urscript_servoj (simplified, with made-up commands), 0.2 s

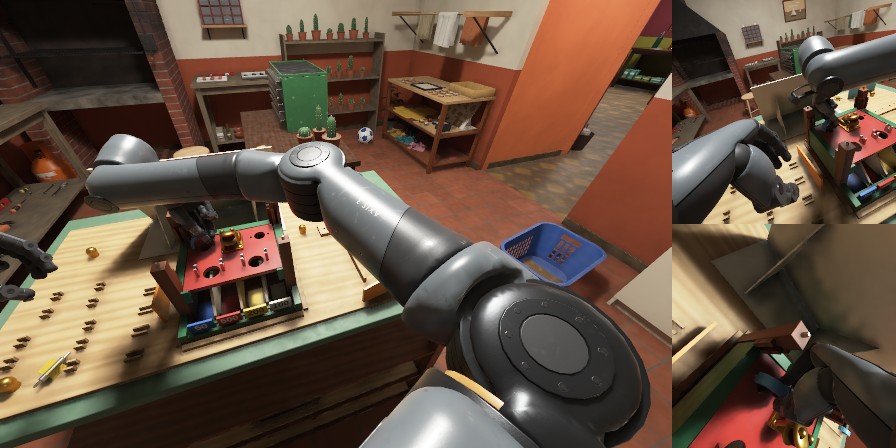R joints 92 27 -84 59 81 -100 66, 659 -103 144, -52 -17 -83, 79 -46 -40, 0, tips 17 37 123, 24 51 124, 6 43 120, -14 43 56. L joints 71 81 -58 113 102 -51 35, 590 145 247, -16 -39 -91, -93 37 0, 30, tips 16 -24 124, 26 -70 125, 6 -70 125, -13 -40 66. Torso joints 628. Base. Head -39 40. Camera 116 -54 554, 60 -49 -64, -64 -77 0
right: servoj([1.5995, 0.4773, -1.4656, 1.0268, 1.4055, -1.7381, 1.1482])
right: rq_move(255)
right: set_thumb([0.017, 0.037, 0.123])
right: set_index([0.024, 0.051, 0.124])
right: set_middle([0.006, 0.043, 0.120])
right: set_ring([-0.014, 0.043, 0.056])
left: servoj([1.2442, 1.4196, -1.0080, 1.9695, 1.7877, -0.8903, 0.6028])
left: rq_move(175)
left: set_thumb([0.016, -0.024, 0.124])
left: set_index([0.026, -0.070, 0.125])
left: set_middle([0.006, -0.070, 0.125])
left: set_ring([-0.013, -0.040, 0.066])
set_torso([0.628])
set_base([0.000, 0.000, 0.0000])
set_head([-0.6886, 0.6905])

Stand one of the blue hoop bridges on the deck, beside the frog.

right: servoj([1.5926, 0.4707, -1.4679, 1.0206, 1.4006, -1.7312, 1.1498])
right: set_thumb([0.019, 0.055, 0.116])
right: set_index([0.023, 0.043, 0.121])
right: set_middle([0.006, 0.040, 0.118])
right: set_ring([-0.013, 0.043, 0.057])
left: servoj([1.2446, 1.4177, -1.0086, 1.9677, 1.7871, -0.8908, 0.6026])
left: rq_move(176)
left: set_thumb([0.016, -0.023, 0.124])
left: set_ring([-0.013, -0.041, 0.066])
set_base([0.000, 0.000, -0.0002])
